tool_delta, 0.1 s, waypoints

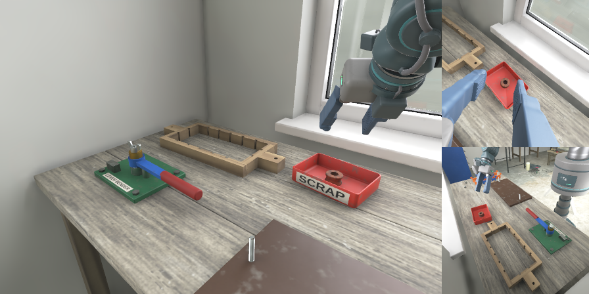R 250 169 455, 17 73 66, 97 0 -26, 54. Camera 333, -1 42 91, 100 3 0

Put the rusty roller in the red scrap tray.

done
